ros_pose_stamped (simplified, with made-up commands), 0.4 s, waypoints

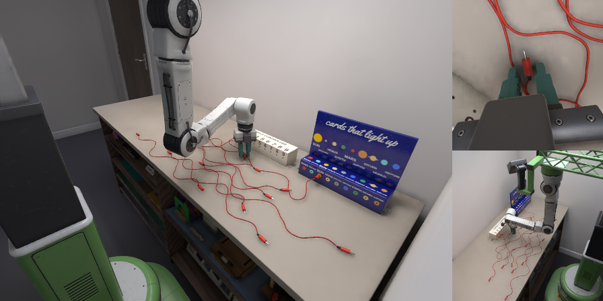R 643 23 24, -3 -4 -100, -88 48 0, 25. Base. Camera -31 -629 576, 57 66 -50, 76 -65 0
pose: {position: {x: 0.6427, y: 0.0232, z: 0.0244}, orientation: {x: 0.508, y: -0.861, z: 0.012, w: 0.022}}
gripper: {position: 0.0248}
base: {forward: 0.0000, left: 0.0000, turn_left: 0.000}

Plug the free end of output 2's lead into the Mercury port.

pose: {position: {x: 0.6428, y: 0.0233, z: 0.0160}, orientation: {x: 0.507, y: -0.861, z: 0.012, w: 0.022}}
gripper: {position: 0.0000}
base: {forward: -0.0001, left: 0.0001, turn_left: 0.000}
